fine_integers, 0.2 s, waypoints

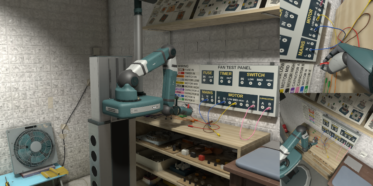R 33 538 127, -53 83 17, 68 53 -51, 1, tips 17 35 124, 16 58 125, 7 45 64. Base. Camera 1120 -815 457, -76 64 -14, 65 76 -1
3291,53817,12734,-9877,-10106,-3886,130,1652,3496,12378,1621,5778,12538,652,4474,6423,0,0,0

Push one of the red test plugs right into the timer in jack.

5106,53725,15136,-10242,-8452,-3532,0,1707,4167,12165,1728,5205,12407,650,4475,6438,4,0,-4
